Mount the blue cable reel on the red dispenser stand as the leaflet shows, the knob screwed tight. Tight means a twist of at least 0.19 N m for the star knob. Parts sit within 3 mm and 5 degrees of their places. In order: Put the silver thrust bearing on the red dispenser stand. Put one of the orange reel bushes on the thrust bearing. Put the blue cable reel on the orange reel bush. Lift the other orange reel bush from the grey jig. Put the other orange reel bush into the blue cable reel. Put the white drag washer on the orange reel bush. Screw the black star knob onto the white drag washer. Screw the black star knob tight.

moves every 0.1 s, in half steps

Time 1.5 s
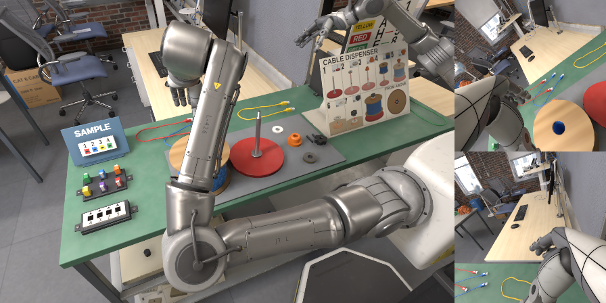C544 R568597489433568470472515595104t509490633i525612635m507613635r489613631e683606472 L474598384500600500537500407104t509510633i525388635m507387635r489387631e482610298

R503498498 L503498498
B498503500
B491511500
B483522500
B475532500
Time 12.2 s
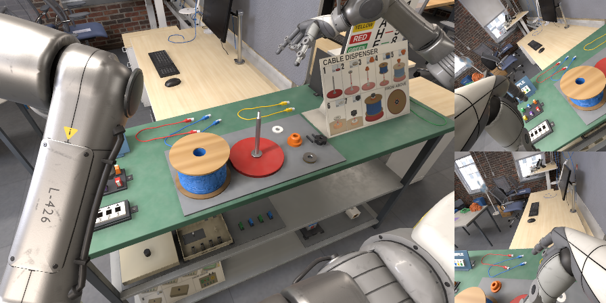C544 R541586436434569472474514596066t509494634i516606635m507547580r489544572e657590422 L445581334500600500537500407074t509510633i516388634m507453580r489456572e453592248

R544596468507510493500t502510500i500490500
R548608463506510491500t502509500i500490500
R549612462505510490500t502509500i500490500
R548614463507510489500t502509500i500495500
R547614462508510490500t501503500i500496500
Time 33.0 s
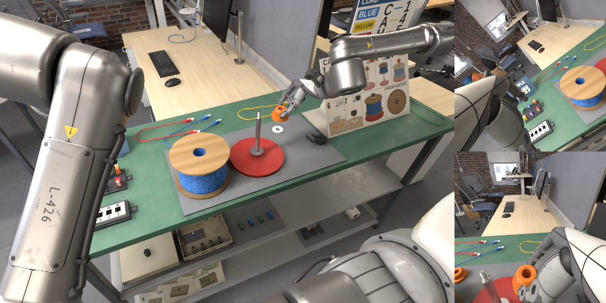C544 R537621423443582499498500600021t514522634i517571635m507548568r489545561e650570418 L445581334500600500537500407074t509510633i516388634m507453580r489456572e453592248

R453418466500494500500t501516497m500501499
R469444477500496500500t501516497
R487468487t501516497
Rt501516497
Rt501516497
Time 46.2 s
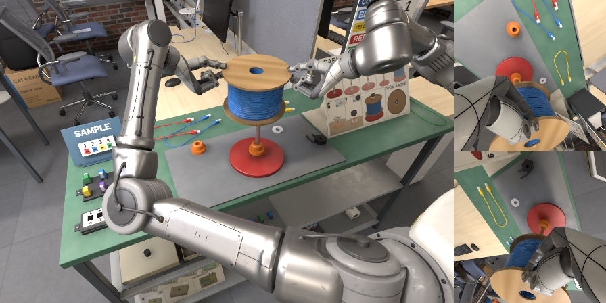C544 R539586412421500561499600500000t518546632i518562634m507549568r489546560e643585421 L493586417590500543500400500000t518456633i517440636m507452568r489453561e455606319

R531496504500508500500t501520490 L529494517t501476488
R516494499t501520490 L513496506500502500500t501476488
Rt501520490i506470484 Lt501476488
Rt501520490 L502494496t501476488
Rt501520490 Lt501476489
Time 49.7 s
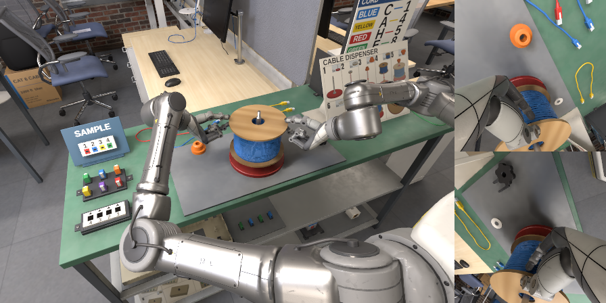C544 R543631413423500564500600500006t516536633i518567635m507549569r489545563e650614421 L492631417591500540500400499007t516466633i517432635m507452569r489455563e457631312

Rt499493501i499504501m500499505r500499506 L453504485510508513500t499506501i499495500m500501507r500502507
Ri499502501m500499507r500499506 L461512498519514523500t499506500i500495500m500501505r500501505
Rt500499501m499500506r500499505 L469520510528520534500t499509500i500492500r500501505
L472526512534524543500t498511500i500490500m500501504
L473526514535524544500t498511500i500489500m500501504
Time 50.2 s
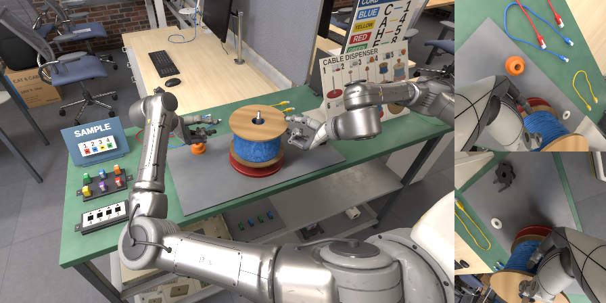C544 R543631413423500564500600500012t515530634i517570636m506547579r489544571e650614421 L482637418595517527524406475023t514477634i516422636m507454576r489457571e456630312

L473526514536524546500t498511500i500490500
Ri499500500m500500501 L475524513536524546500t499506500m500499503
L477524512537524548500r500500501
L477524512537524548500
L479526511537524545500
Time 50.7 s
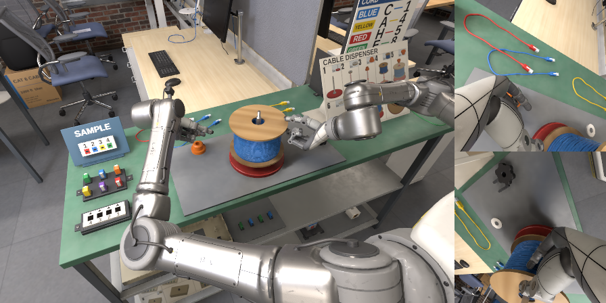C544 R543631413423500564500600500012t515530634i516571636m507547580r489544571e650614421 L474645421586548516547436440036t513485634i516413635m507453580r489457571e457631312

L479526511537524545500
L479526511538526547500
L476526510538526547500
L478526509536524543500
L478528509534522543500
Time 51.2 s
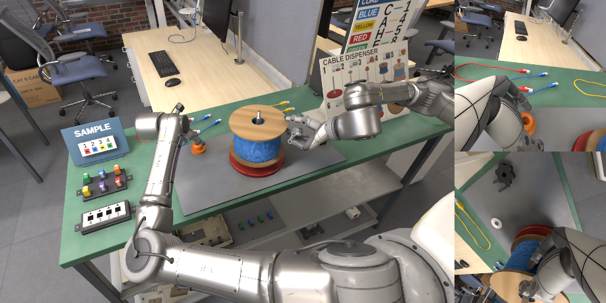C544 R543631413423500564500600500012t515530634i516571636m507547580r489544571e650614421 L467653424568571518548475416036t513485634i516413635m507453580r489457572e457637308

L481524507529518536500
L487518506521514527500
L494510501515508517500
L498504501
hold
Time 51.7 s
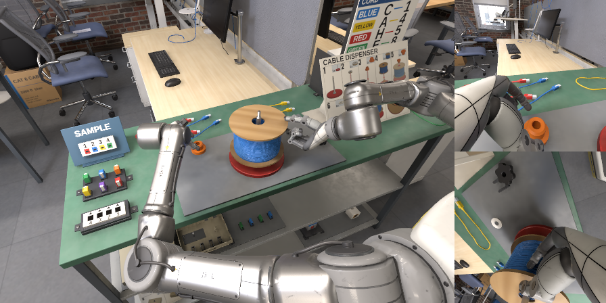C544 R543631413423500564500600500012t515530634i516571636m507547580r489544571e650614421 L463658426555580524540500408036t513485634i516413635m507453580r489457572e458641305

hold
hold
L509512504498500501500
L512524509498502501500t500498500i500502500
L514528510t501495500i500505500
L510522505t500495500i500504500m500500499r500500499
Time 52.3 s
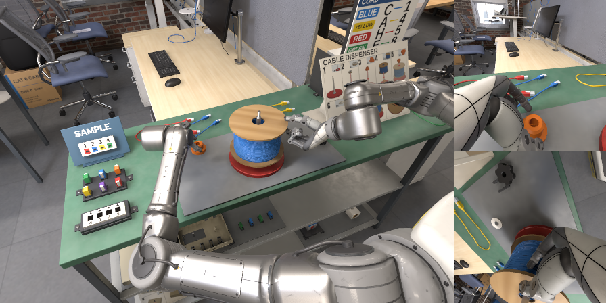C544 R543631413423500564500600500012t515530634i516571636m507547580r489544571e650614421 L465663428555580523539500408031t513482634i516416636m507453580r489457572e460642306

L507512500t500501500i500501500m499500500r501500500
Lt500499500i500502500
Lt501498500i500505500
hold
Lt501496500i500505500
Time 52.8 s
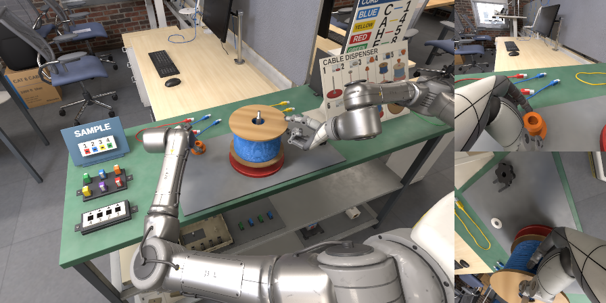C544 R543631413423500564500600500012t515530634i516571636m507547580r489544571e650614421 L465664428555580523540500408026t514480634i517421636m506453580r490457571e460643306

Lt501496500i500505500r499500500
Li500505500
Ri501500500 Lt501497500i500506500
Lt500500501i500501499
Lt500495499i500506498r500500499
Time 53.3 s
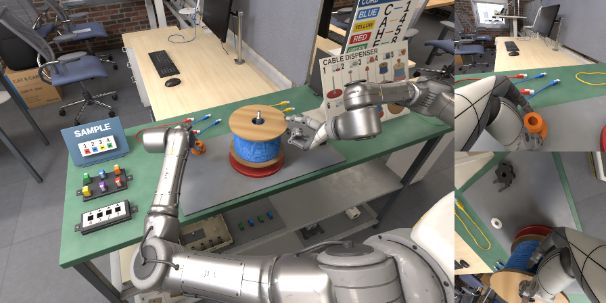C544 R543631413423500564500600500012t515530634i517571636m507547580r489544571e650614421 L465664428555580523540500408022t514477634i517425636m506453580r489457571e460643306

Ri499500500 Lt501489498i501510497m501500497r500500497
R505498497 L503494498t501485497i501514497
R519498486 L503474498t501486497m500500496r500500497
R532496473t500499500i500501500 L504452495501498497500t501486497i502514497m500500497r500500497
R532492464500498500500t499496500i500504500 L507444481500494486500t501486497m500500497r500500497
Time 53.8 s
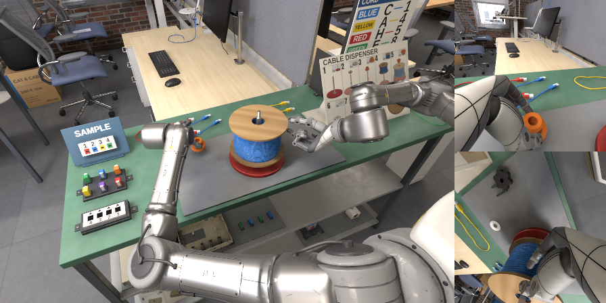C544 R547631409423500564500600500013t515530634i516571636m507547580r489544571e651614421 L465658427556579524541499409020t514476634i517426635m507453575r489457567e459642306

R516490462500496500500t499492500i500508500 L510448468500490474500t501486497m500500497r500500497
R484486463498490501500t499490500i500510500 L514454451499486461500t501486497m500500497r500499497
R455480465497486499500t498489500i499511500 L516456443500482451500t501486497m500500497r500499497e492508441
R432474462497480499500t498489500i499511500 L519456439500480443500t501486497m500500497r500499497
R421470457496476500500t498489500i500511500e440482495 L520454438501480441500t501486497m500500497r500499497
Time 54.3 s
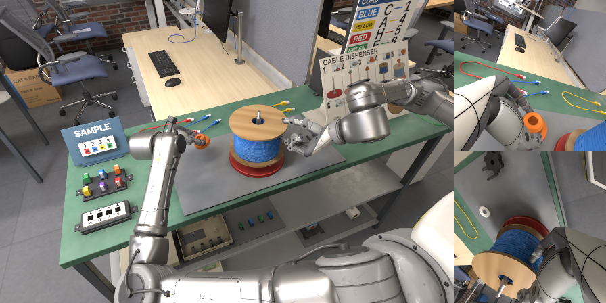C544 R537626399416501554500600498036t513515634i516587636m506547580r489544571e643612421 L470645414578552535550480416020t514476634i517426635m507453571r489455562e457643293

R415468454496476500500t498491500i500510500e435480493 L520456438501482441500t501486497m500499497
R414468452494474499500 L521458440501482441500t501486497r500499499
R411468452494474499500 L522460441499480442500t501486497r500498499
R413466455496474500500 L524458440499480442500t501486497
R421468457496476500500 L526458439502480442500t501486497
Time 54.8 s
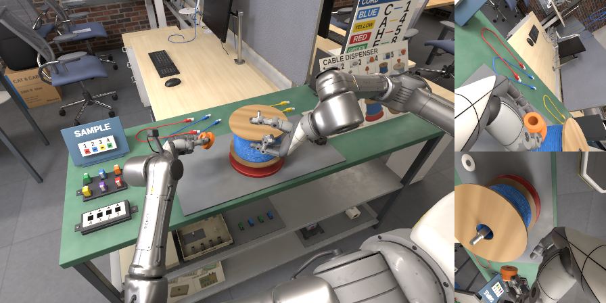C544 R512618387406504534502600493047t511507634i516595636m506547580r489544571e624607418 L475633400586508550548453426020t514475634i517426635m507452568r489453560e459649274

R432474462496478500500 L526458439502480442500t501486497
R449480471497484502500 L527456438501480441500t501486497
R467486481497488502500 L529456440501482441500t501486497
R485492491 L530458442502482447500t501486497
L527460448502484454500t501486497
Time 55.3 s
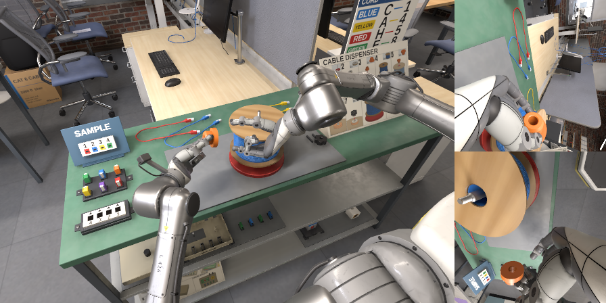C544 R502615381403505524503600491047t511507634i516595636m506547580r489544571e615606415 L480621385569469565533433434020t514475634i517426635m507452568r489453560e467657256

L521468458501488464500t501486497
L515478472501492476500t501486497
L510488486502496487500t501486497
L505494497501500494500t501486497
Lt501486497
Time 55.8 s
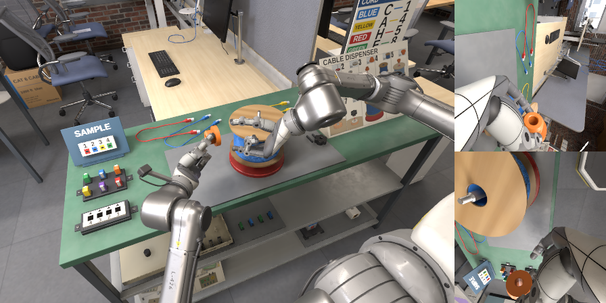C544 R502615381403505524503600491047t511507634i516595636m506547580r489544571e615606415 L482617380560458569525428435020t514475634i517426635m507452568r489453560e471661250

L503498498t501486497
R502498499 Lt501486497
R481500500501500502500 Lt501486497
R461502501500500504500 Lt501486497
R455502500 Lt501486497
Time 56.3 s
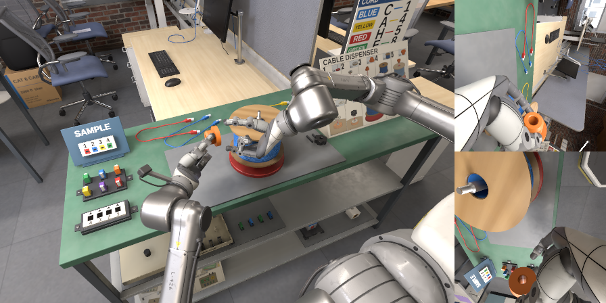C544 R496616382403503524501600491047t511507634i516595636m506547580r489544571e612606413 L482617380560458568525428435020t514475634i517426635m507452568r489453560e471661250

R462500500t500499499i500501499 Lt501486497
R471498499t500502500i500498500 Lt501486497
R478498499i500497500 Lt501486497
R488498500t500504500i500495500 Lt501486497
Lt501486497
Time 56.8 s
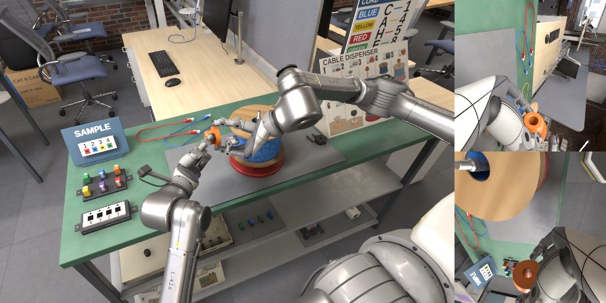C544 R489616382403503524501600491043t512510634i516591636m506547580r489544571e607606411 L482617380560458568525428435020t514475634i517426635m507452568r489453560e471661250

R503498498 Lt501486497i501513497
Rt500502500i501496500 Lt501486497
Rt500499500i500499500 Lt501486497
Rt500502500i500496500 Lt501486497
Rt501503500i500495500 Lt501486497
Rt500502500i500495500 Lt501486497
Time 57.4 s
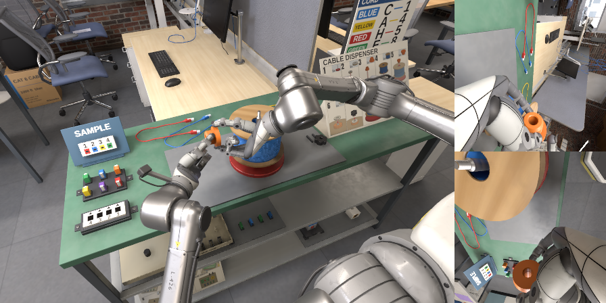C544 R489616382403503524501600491038t512513634i516586635m506547580r489544571e607606411 L482617380560458568525428435020t514475634i516426635m507452568r489453560e471661250

Rt500502500i500495500 Lt501486497
Rt501502500i500501500 Lt501486497
Ri500501500 Lt501486497
Rt500503500 Lt501486497
Rt501503500 Lt501486497
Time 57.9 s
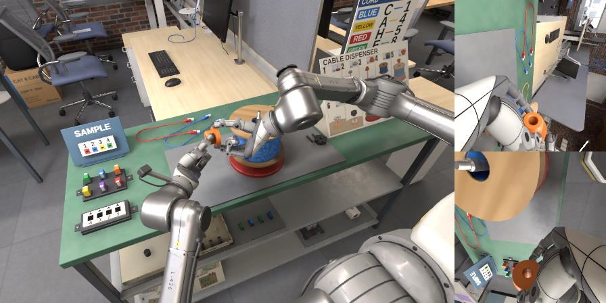C544 R489616382403503524501600491034t513516634i516585635m506547580r489544571e607606411 L482617380560458568525428435020t514475634i516426635m507452568r489453560e471661250

Rt501503500 Lt501486497i502514497
Rt501503500 Lt501486497
Rt500502500i500496500 Lt501486497
Rt500507499i501490499m500500498r500500498 Lt500486497
Rt500513498i501485498m500500496r500500497 Lt500486497
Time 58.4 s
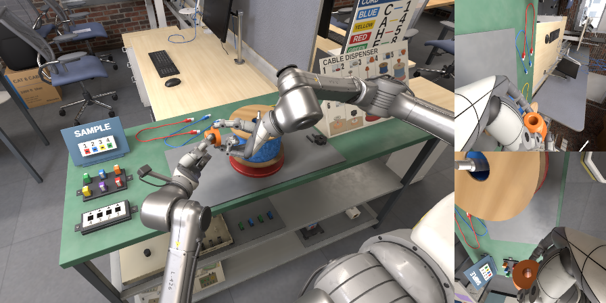C544 R489616382403503524501600491032t513517634i516584636m506547580r489544571e607606411 L482617380560458568525428435020t514475634i517426635m507452568r489453560e471661250

Rt500514498r500500497 Lt500486497
Rt501515498i501485498m500500497r500500497 Lt500486497
Rt501515498m500500497r500500497 Lt500486497
Rt501515498m500500497r500500497 Lt500486497
Rt501515498m500500497r500501497 Lt500486497
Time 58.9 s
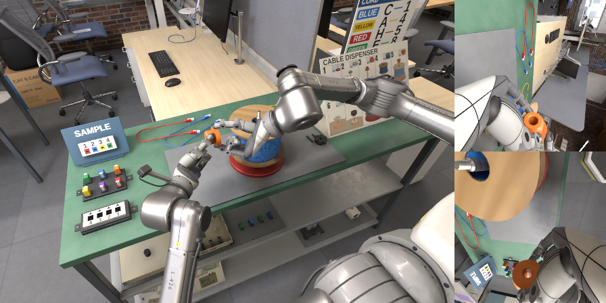C544 R489616382403503524501600491031t513518634i516583635m506547575r489544566e607606411 L482617380560458568525428435020t514475634i517426636m507452568r489453560e471661250

Rt501515498m501500497r500501497 Lt500486497
Rt501515498m501500497r500501497 Lt500489498i501510498
Rt501515498m500500497r500501497 Lt500496499i500504499
Rt501515498m500501497 Lt500501500i500499500
Rt501515498r500501498
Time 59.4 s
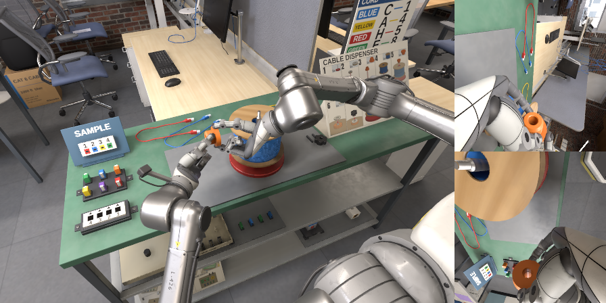C544 R489616382403503524501600491031t513518634i516583635m507548569r489546560e607606411 L482617380560458568525428435022t514477634i517424636m507452568r489453560e471661250

Rt501515498m500501498r500501499 Lt500501500
Rt500514498m500501499 Lt500501500i500499500
Rt500514498 Lt499503500i500497500
Rt500514498 Lt499506500i500492500m500501503r500502503
Rt500515498 Lt499507500i500491500m500501507r500501505
Rt500515498 Lt499505500m500502508r500501506
Rt500515498 Lt500502500m500500507r500501506
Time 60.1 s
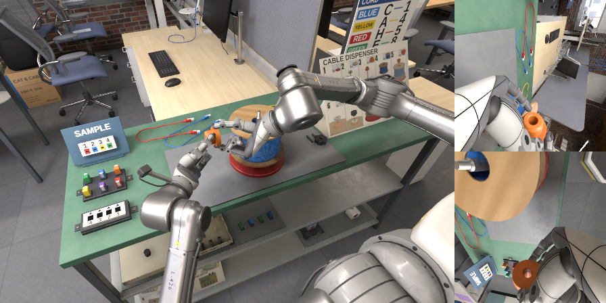C544 R489616382403503524501600491031t513518634i516583635m507549568r489547560e607606411 L482617380560458568525428435033t513484634i517415636m507453574r489454565e471661250

Rt500514498 Lm500500505r500501505
Rt500514498 Lr500502504
Rt500514498 Lm500500502r500501503
R507498500t500514498 L501500497
R526498507t500514498 L489506483
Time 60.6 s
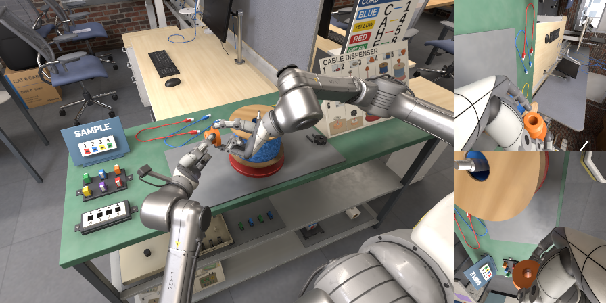C544 R490616382403503524501600491031t513518634i516583635m507549568r489547560e607606411 L482617380560458568525428435034t513484634i517414636m507453580r489456571e471661250

R545496519504498500500t500514498 L475514468
R549490526515490498500t500514498 L467512462494498506500
R540482530526480493500t500514498 L460502462489494512500
R534476535536470489500t500514498 L453486466479488520500
R531470539544464487500t500514498 L448472469471482525500
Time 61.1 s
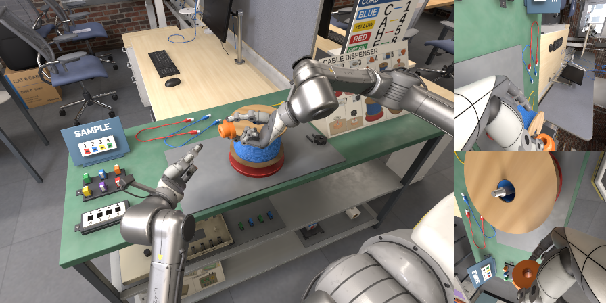C544 R500613389401505512506599509031t513518634i516583635m507549568r489547560e619602416 L472619371560469574533425442034t513484634i517414636m507453580r489456571e470653240

R533468541546462488500t500514498 L447462472465478531500
R531468539549462488500t500514498 L445458473461478536500
R531470539549462488500t500514498 L444458471459476537500
R531472539548462487500t500514498 L445458473459476537500
R531474539546460488500t500514498 L446458474459476537500
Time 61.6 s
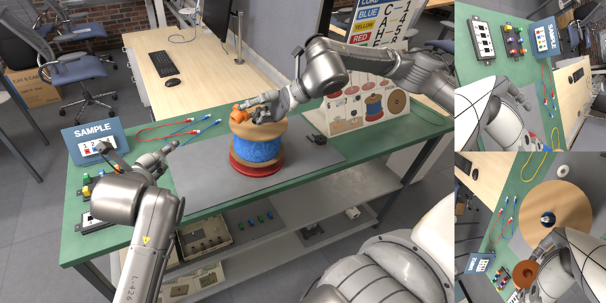C544 R507606398403519482507585552031t513518634i516583635m507549568r489547560e632591420 L456612365546514588565427477034t513484634i517414636m507453580r489456571e460625235

R531478539546460488500t500514498 L447458476459476537500
R530482540548462487500t500514498 L447460476459476537500
R528486537549462488500t500514498 L450462477459474537500
R529490536549462488500t500514498 L447462476458474538500
R529492536549462488500t500514498 L449462478458476538500
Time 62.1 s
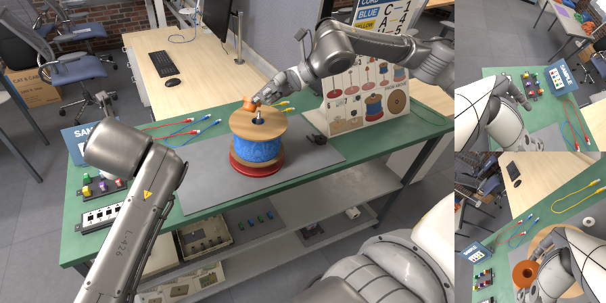C544 R514604406415540464493559581031t513518634i516583635m507549568r489547560e642585421 L442605359519552583585448513034t513484634i517414636m507453580r489456571e456597239

R529496536548462487500t500514498 L447462479459476537500
R528500534546462488500t499514498 L447464479459474537500
R527502532546462488500t499514498 L449466478463476535500
R527504532549462488500t499514498 L455468481468480532500
R527502533546464488500t499514498 L464476484474484523500
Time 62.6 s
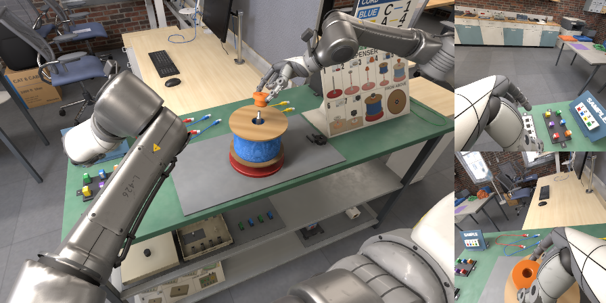C544 R523605417438568462465519592031t513518634i516583635m507549568r489547560e649583421 L425597353481579558589489544034t513484634i517414636m507453580r489456571e457575247

R526502526542466488500t499514498 L476482489482488516500
R520502521532472492500t499514498 L489490493492494510500
R516502514523482495500t499514498
R509500506512490497500t499515498
Rt499515498
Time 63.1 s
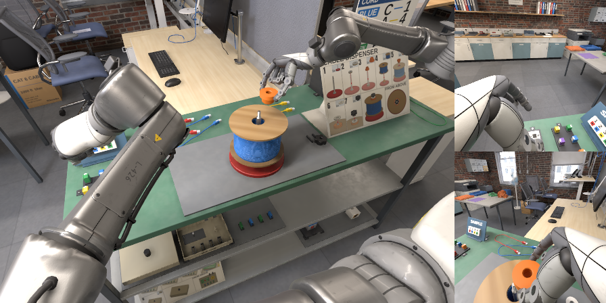C544 R528607422451582470447499585031t513518634i516583635m507549568r489547560e652583421 L421595351472581551587500549034t513484634i517414636m507453580r489456571e458570250

Rt499515498
Rt499515497
R501500497t499515497
R488502489499500498500t499515497
R475506478498500497500t499514498i502485498
R467512473498502497500t499514498
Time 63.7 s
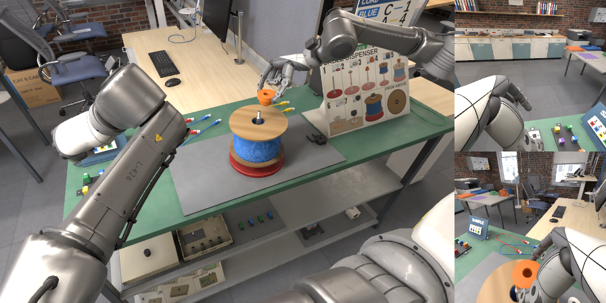C544 R525608420452582469446500584031t513518634i516583635m507549568r489547560e648582421 L421595351472581551587500549034t513484634i517414636m507453580r489456571e458570250

R472520477498502497500t499514498
R487528487t499515498
R500534496t499515498
R504536500t499515498
R503536498t499515498
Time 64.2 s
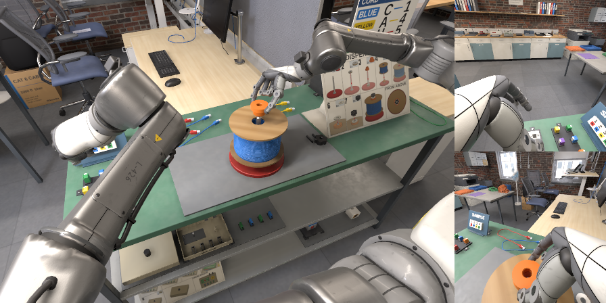C544 R521616417453583469447502585031t513518634i517583636m507549568r489547560e644585421 L421595351472581551587500549034t513484634i517414636m507453580r489456571e458570250

R502538499t499515497
R502538499t499515497
R503536498t499515497
R503532498t499511498i501489498
R504522500t500504500i500496500
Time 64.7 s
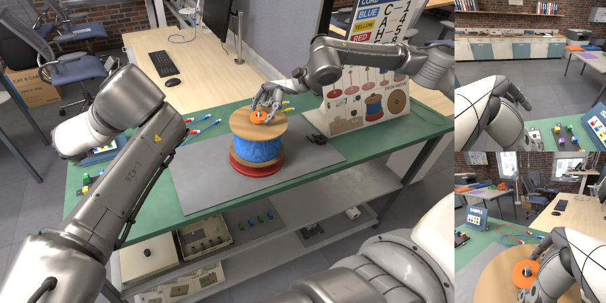C544 R520626417453583469447502585031t513518634i517583636m507549568r489547560e644591421 L421595351472581551587500549034t513484634i517414636m507453580r489456571e458570250

Rt500499500i500501500
R503504498
R502504499t500499500
Rt500498500i500501500
R504502500t499496500i500503500
R513486506t499492500i500507500m500499504r500499503
